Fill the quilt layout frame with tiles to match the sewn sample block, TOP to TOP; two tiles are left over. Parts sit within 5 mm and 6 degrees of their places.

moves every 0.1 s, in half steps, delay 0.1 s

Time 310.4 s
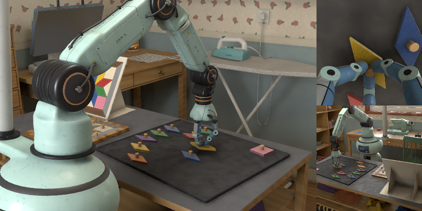C518 R537642608500600501401500515008t500489646i511506646m490506646e494516565

R406472554500472500500
R393486561498468501500
R390492563498468501500
R390494563500468500500
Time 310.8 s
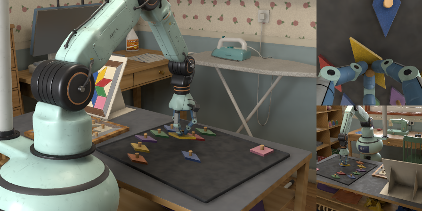C518 R514638621500600500400500493008t500489646i511506646m490506646e482511571

R390496563500468500500
R388496564500466500500
R390498563501466502500
R389500561500468503500
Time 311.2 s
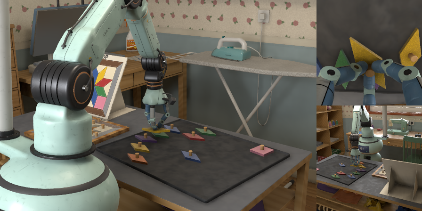C518 R493637633501600500404501471008t500489646i511506646m490506646e472511576

R390500563500468503500
R388502564501466502500
R390504563501466502500
R392506562500468500500
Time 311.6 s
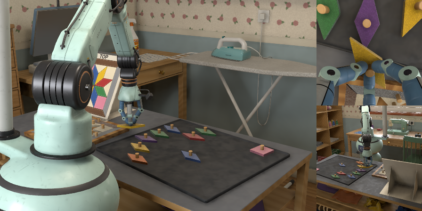C518 R468638647500600500415500448008t500489646i511506646m490506646e459514583

R390508563500468500500
R390508566501466502500
R393508563501468502500
R404508555501472502500
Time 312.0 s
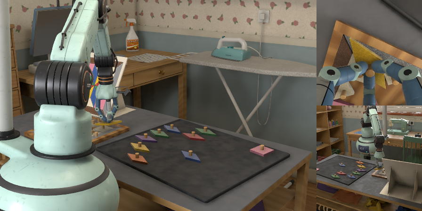C518 R444639661501600499431500428008t500489646i511506646m490506646e446522590

R420508546501476502500
R440506534501482502500
R462504523503490500500
R481502511503494500500
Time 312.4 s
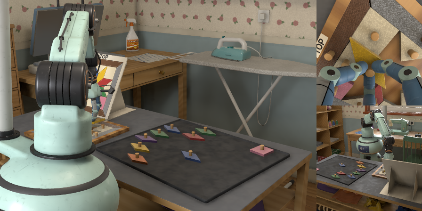C518 R427641670501600499444500417008t500489646i511506646m490506646e434534595

hold
hold
hold
R499508498500502503500
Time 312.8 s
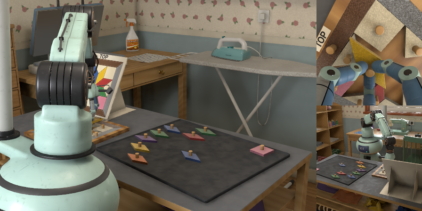C518 R427641670500600500445500417008t500489646i511506646m490506646e434534595

R496518495501502504500
R498524497
R499522498
R500518500
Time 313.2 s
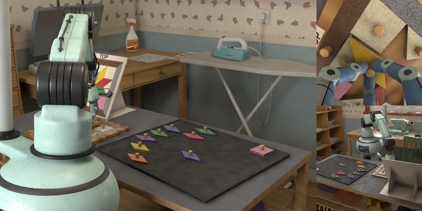C518 R426645670498600500444499417008t500489646i511506646m490506646e434536596

R501514502
R503512500
R504510502
R504508502
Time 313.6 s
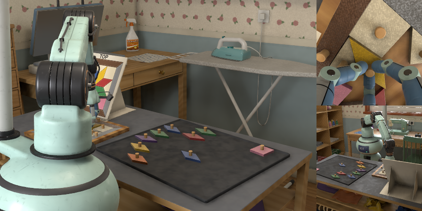C518 R426648670498600500444499417008t500489646i511506646m490506646e434538596

R504504502
Rm507497496
hold
hold
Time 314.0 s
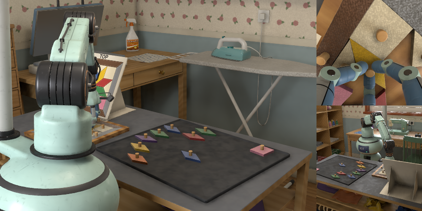C518 R427649670498600500444499417008t500489646i511507646m490506646e435539597

Rt500502498i496498498m504498498
R500498500t500499500i500499500m500499500
R500496500t500498500i502501500m498501500
R500492500t500496500i504502500m496502500
R500486500t500492500i506504500m494504500
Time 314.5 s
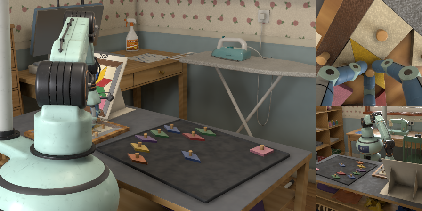C518 R427648670498600500444499417011t500487646i513507646m488507646e435538597

R502480499500502500500i506504500m494504500
R518470497500504500500i503502501m496502501
R542462497499508498500
R579470492497514500500
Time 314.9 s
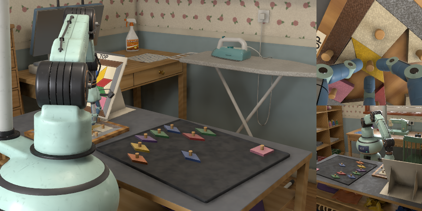C518 R428644670498600501443500418025t500480646i518511646m483510646e436535596

R609482490498520501500
R621490489500522500500
R622492490499520498500
R622496488499520498500
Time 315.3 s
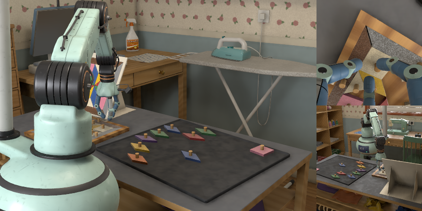C518 R453638668499600500431499428025t500480646i518511647m482510647e451530593

R621500489499522498500
R623502489500522497500
R622508488500522497500
R621510489499522498500
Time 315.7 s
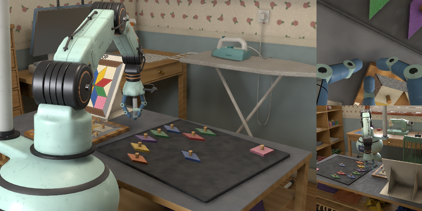C518 R480639665499600500420499440025t500480646i518511647m482510647e464533591

R619512490499520498500
R605512491502518499500
R587512491502516499500
R562510494499512498500
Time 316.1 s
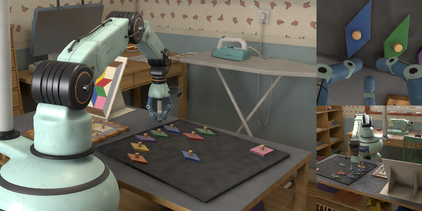C518 R505641663499600500412499453025t500480646i518511647m482510647e476542590

R543506498499508498500
R522504499
hold
hold
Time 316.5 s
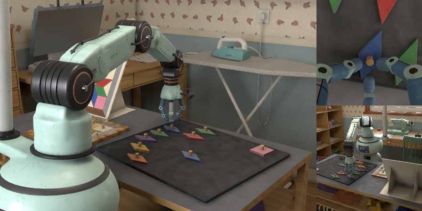C518 R513642662500600499410500457025t500480646i518511647m482510647e478546589

hold
hold
hold
R500512500
R500524500
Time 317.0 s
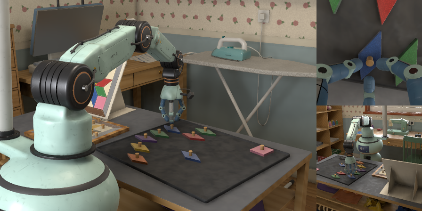C518 R512642662500600499410500457025t500480646i518511647m482510647e478546590

R500528500503500500500
R500522500t500504501i495497500m505497500
R499516498500500500500
R500508500t500505500m505497499
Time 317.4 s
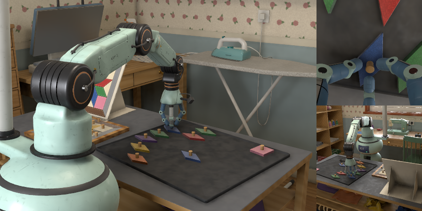C518 R512648662500600500410500457021t500481647i516509647m484509647e479549590

R501504502t500506500i495497500m505498500
Rt500504499i495497498m505497498
Rt500503500i498498500m502499500
Ri499499500
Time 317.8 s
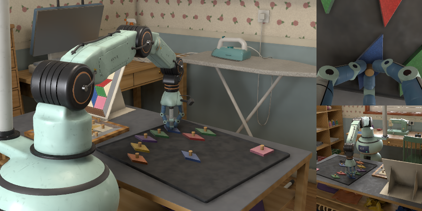C518 R512649662500600500410500457010t500487647i511507647m489506647e479550590

Ri498499499
Rt500504498i494496497m506497497
hold
R500492500t500503498i496498498m504497498
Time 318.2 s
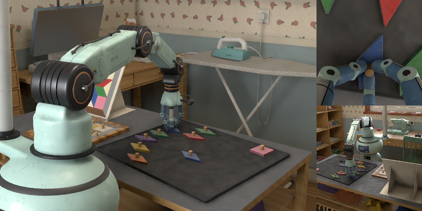C518 R512649662500600500410500457009t500487647i511506647m489506647e479550590

R497484500m503498498
R484468502500504500500i496498498m504498498
R466454505500510500500t500505498i494497497m507497497
R434456511500520500500t500506497i492496496m508496496
